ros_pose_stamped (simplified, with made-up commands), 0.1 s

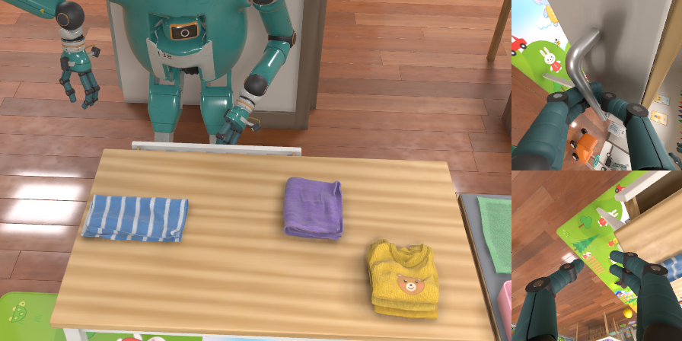R 400 -241 918, 20 0 -98, 49 87 10, 37, tips 0 -28 146, 12 27 147, -12 26 147. L 345 129 701, 71 -44 -55, 46 -30 84, 0, tips 0 2 143, 12 0 143, -12 -5 145. Base. Camera 1812 271 1993, -73 -1 -68, -4 100 2
right_pose: {position: {x: 0.3998, y: -0.2406, z: 0.9183}, orientation: {x: 0.258, y: 0.961, z: 0.025, w: 0.098}}
right_gripper: {position: 0.0370}
right_thumb: {thumb_x: 0.0000, thumb_y: -0.0276, thumb_z: 0.1457}
right_index: {index_x: 0.0115, index_y: 0.0266, index_z: 0.1466}
right_middle: {middle_x: -0.0115, middle_y: 0.0263, middle_z: 0.1465}
left_pose: {position: {x: 0.3447, y: 0.1292, z: 0.7009}, orientation: {x: 0.771, y: 0.422, z: 0.234, w: 0.415}}
left_gripper: {position: 0.0000}
left_thumb: {thumb_x: 0.0000, thumb_y: 0.0021, thumb_z: 0.1426}
left_index: {index_x: 0.0115, index_y: -0.0002, index_z: 0.1429}
left_middle: {middle_x: -0.0115, middle_y: -0.0051, middle_z: 0.1450}
base: {forward: 0.0000, left: 0.0000, turn_left: 0.000}

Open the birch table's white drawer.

right_pose: {position: {x: 0.3991, y: -0.2405, z: 0.9190}, orientation: {x: 0.258, y: 0.961, z: 0.025, w: 0.099}}
right_gripper: {position: 0.0377}
right_thumb: {thumb_x: 0.0000, thumb_y: -0.0277, thumb_z: 0.1456}
right_index: {index_x: 0.0115, index_y: 0.0269, index_z: 0.1465}
right_middle: {middle_x: -0.0115, middle_y: 0.0269, middle_z: 0.1464}
left_pose: {position: {x: 0.3196, y: 0.1293, z: 0.7029}, orientation: {x: 0.771, y: 0.422, z: 0.232, w: 0.417}}
left_thumb: {thumb_x: 0.0000, thumb_y: -0.0210, thumb_z: 0.1272}
left_index: {index_x: 0.0115, index_y: 0.0197, index_z: 0.1300}
left_middle: {middle_x: -0.0115, middle_y: 0.0165, middle_z: 0.1324}
base: {forward: -0.0001, left: 0.0000, turn_left: 0.000}
